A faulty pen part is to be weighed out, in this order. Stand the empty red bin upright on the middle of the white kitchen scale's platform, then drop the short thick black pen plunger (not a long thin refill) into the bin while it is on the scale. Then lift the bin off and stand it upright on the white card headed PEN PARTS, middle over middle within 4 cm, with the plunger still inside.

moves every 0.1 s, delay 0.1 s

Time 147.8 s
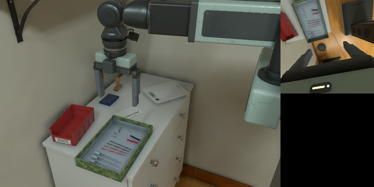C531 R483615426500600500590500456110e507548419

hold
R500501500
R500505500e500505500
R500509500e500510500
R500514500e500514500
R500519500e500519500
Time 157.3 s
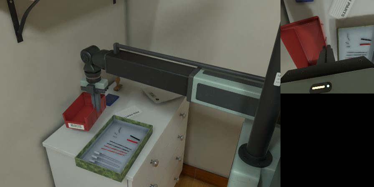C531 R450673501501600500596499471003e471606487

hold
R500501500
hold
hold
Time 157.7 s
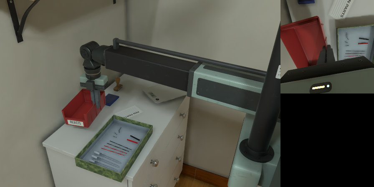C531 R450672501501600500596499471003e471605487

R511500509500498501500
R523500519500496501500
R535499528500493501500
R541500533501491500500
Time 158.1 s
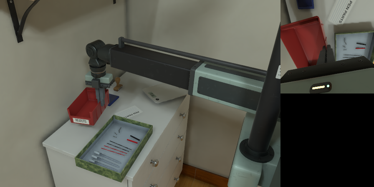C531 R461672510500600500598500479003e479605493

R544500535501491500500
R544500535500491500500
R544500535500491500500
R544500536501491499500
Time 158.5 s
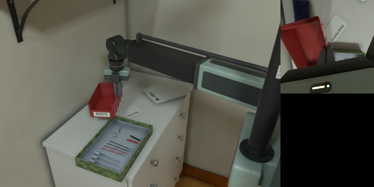C531 R478672523500600500600500491003e496605506

R544500536501491499500
R543500535501491500500
R543500535500491500500
R544500535500491500500
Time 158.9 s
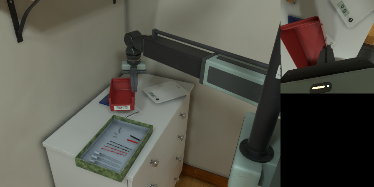C531 R499672540500600500600500507003e513605519

R544500535501491500500
R544500535501491500500
R543500535500491500500
R543500536500491500500
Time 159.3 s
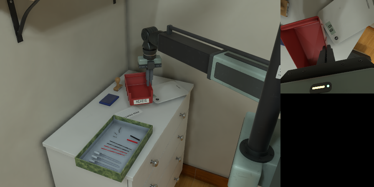C531 R518672556500600500598500520003e529605533

R544500536501491500500
R544500535501491500500
R534500527501493500500
R517500513
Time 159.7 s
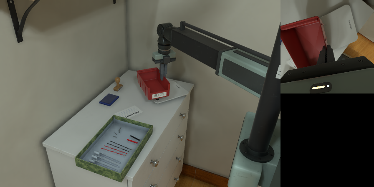C531 R533672568500600500595500531003e544605545

hold
hold
hold
R499500500499500500500
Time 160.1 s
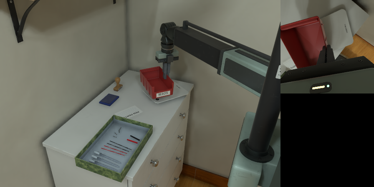C531 R534672569500600501595499531003e545605545

hold
R500500500
R502500501500499501500
R510500509500497501500
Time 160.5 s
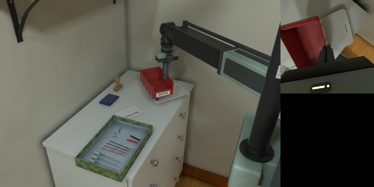C531 R534672569500600500594500533003e545605546

R521500518500495500500
R532500527500493500500
R537500531500492501500
R530500525500494501500
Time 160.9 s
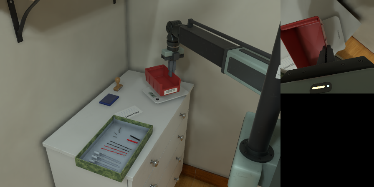C531 R546672579500600500591500541003e555605556

R519500516500496500500
R509500507
hold
hold
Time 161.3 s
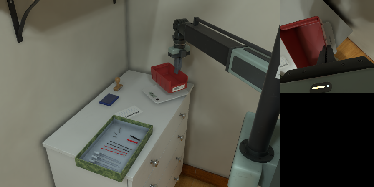C531 R551672584500600500590500544003e560605560

hold
R500502500
R500508500e500509500
R500517500e500516500
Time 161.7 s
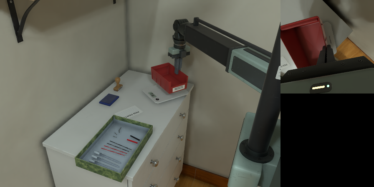C531 R551674584500600500590500544003e560607560

R500523500e500522499
R500523500e500523499
R500518500e500519499
R500509500e500510499
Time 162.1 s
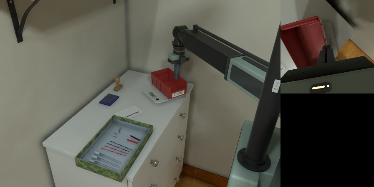C531 R551683584500600500590500544003e560616560

hold
hold
hold
hold
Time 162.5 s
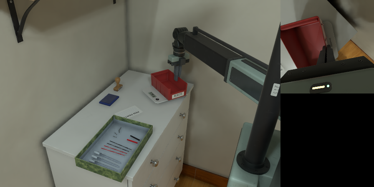C531 R551683584500600500590500544003e560616560

R500500500500500500528
hold
hold
hold
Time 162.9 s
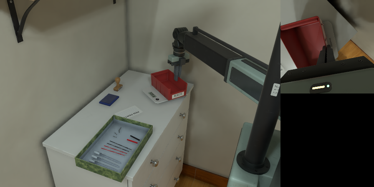C531 R551683584500600500590501544011e560616560

hold
hold
hold
hold
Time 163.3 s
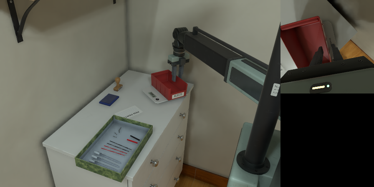C531 R551683584500600500590500544031e560616560

R500499500
R500493500e499493499
R500484500e499485499
R500478499e499479499
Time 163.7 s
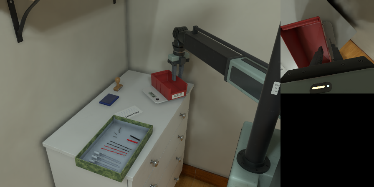C531 R551680584500600500590500544031e560613560

R500478499e500478499
R500483500e500484499
hold
hold
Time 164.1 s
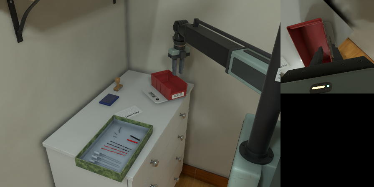C531 R551673583500600500590500544031e560606560

hold
R493500488500498500487
R486499474500496500500
R479499461501495500500
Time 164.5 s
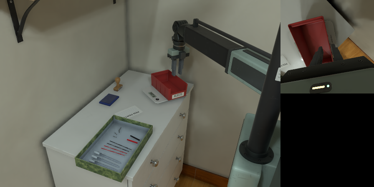C531 R548674578500600500588500547031e557606555

R475500453500494500500
R473500450499494500500
R472500450499494500500
R472500450500494500500
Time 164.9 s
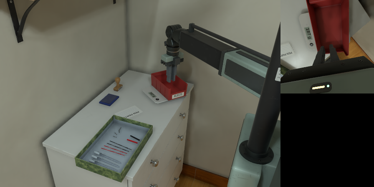C531 R535673555500600500583500555018e548606535

R472500450500494500500
R473500450499494500500
R473499450499494500500
R473499450499494500500
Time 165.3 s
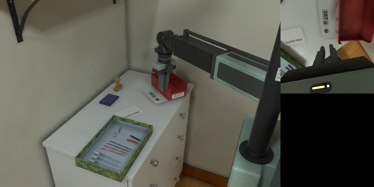C531 R525673536500600501579499562018e539606515

R473500450499494500500
R472500451499494501500
R472500450499494501500
R473500450499494500500
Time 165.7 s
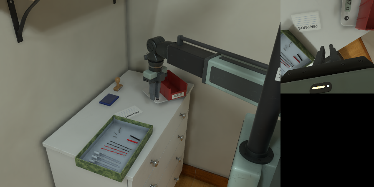C531 R514673515500600500573500569018e530606496

R473500450499494500500
R472500450499493500500
R473499451500493501500
R475500455500494501500
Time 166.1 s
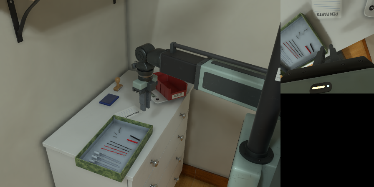C531 R502673493500600501566499575018e521606477

R478500460499495500500
R483500469499497500500
R489499479499498500500
R495499490
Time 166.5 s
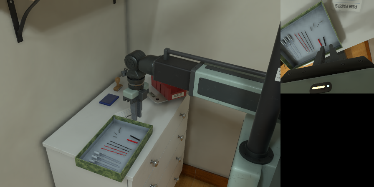C531 R495673480501600501562499579018e515606465

R498500497
hold
hold
hold
R500504500e501504500
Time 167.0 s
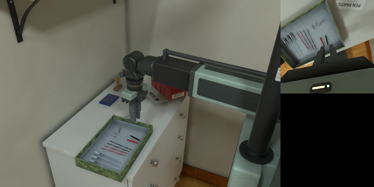C531 R494674479500600500561500579018e514606465

R500511500e501511500
R500519500e501518500
R500525500e501522500
R500530500e501523500
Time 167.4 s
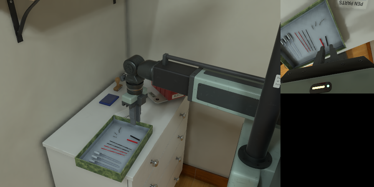C531 R494680479500600500561500579018e515613465

R500529500e501522500
R500528500e501522500
R500529500e501522500
R500529500e501522500
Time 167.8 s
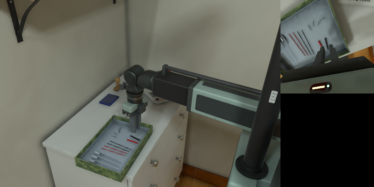C531 R494691479500600500561500579018e514623465

R500528500e501522500
R500524500e501522500
R500516500e501516500
hold
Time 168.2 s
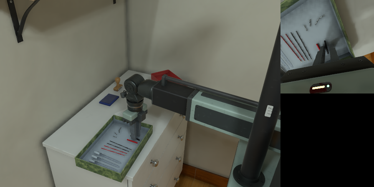C531 R494700479500600500561500579018e514633465

hold
hold
hold
R500500500500500500483
hold
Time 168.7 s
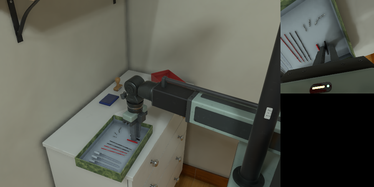C531 R494700479500600500561500579018e514632465

hold
hold
hold
hold
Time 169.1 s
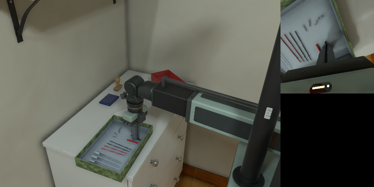C531 R494700479500600500561500579005e514632465

R500498500
R500493500e501493500
R500485500e501486500
R500478500e501480500
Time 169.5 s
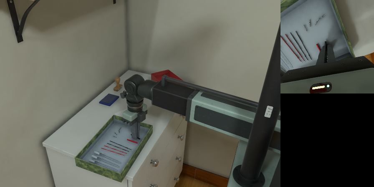C531 R494697479500600500561500579005e514630465

R500472500e501477500
R500470500e501477500
R500470500e501478500
R500471500e501478500
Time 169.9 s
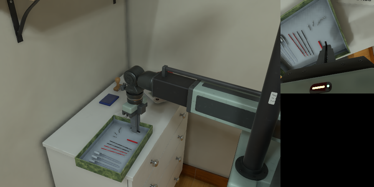C531 R494686479500600500561500579005e514619465

R500471500e501478500
R500471500e501478500
R500473500e501478500
R500478500e501478500
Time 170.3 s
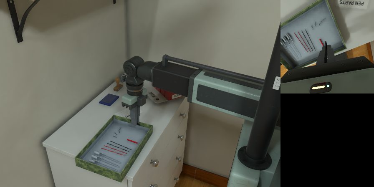C531 R494676479500600500561500579005e514609465

R500487500e501487500
hold
hold
R506501513500501500500
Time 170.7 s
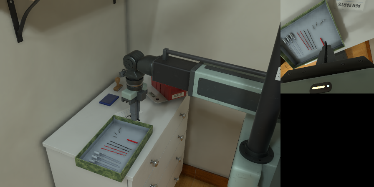C531 R494673479500600500561500579005e514606465

R512500527500503500500
R517500540500505500500
R520499547501507500500
R522499551501507500500
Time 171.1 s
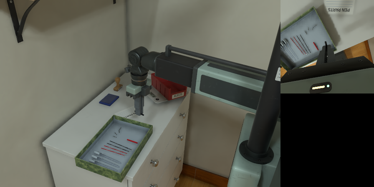C531 R501673494500600500567500575005e520606478

R522500552501507500500
R521500552500507500500
R522500551500507500500
R522499551501507500500
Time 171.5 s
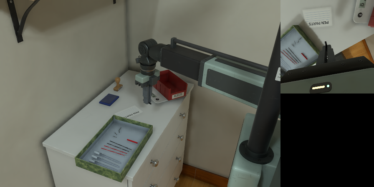C531 R511673519500600499575501566005e527606498

R522499551501507500500
R522500551501506499500
R522500552501506499500
R521500551501507500500
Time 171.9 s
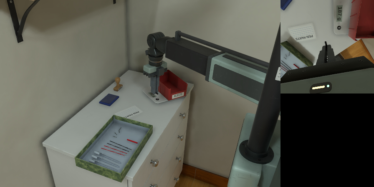C531 R519673538500600499580500560005e533606518

R521500551501507500500
R522500551501507500500
R521500551501507500500
R520500547501506500500
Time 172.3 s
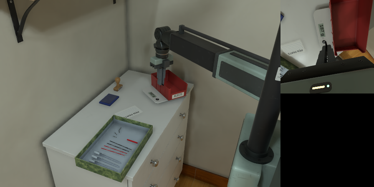C531 R528673560500600500586500551005e540606539

R518500541500505500500
R513500531500504500500
R509500521501503500500
R504500510
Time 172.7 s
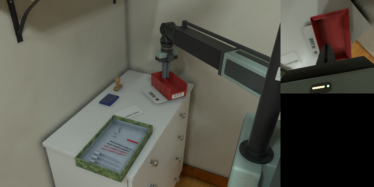C531 R534673575500600500589500545005e545606552

R502499503
hold
R500500500
R500501500
R500505500e499505500
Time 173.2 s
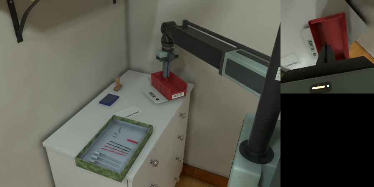C531 R535673575500600500589500545005e545606552

R500513500e499513500
R500521500e499520500
R500526500e499523500
R500527500e499523500
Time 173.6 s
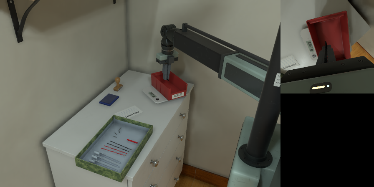C531 R535681575500600500589500545005e545614552

R500527500e499522500
R500522500e499522500
R500514500e499514500
hold
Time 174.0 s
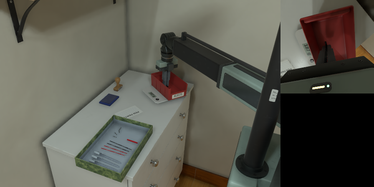C531 R535689575500600500589500545005e545623552

hold
hold
hold
R500500500500501500519
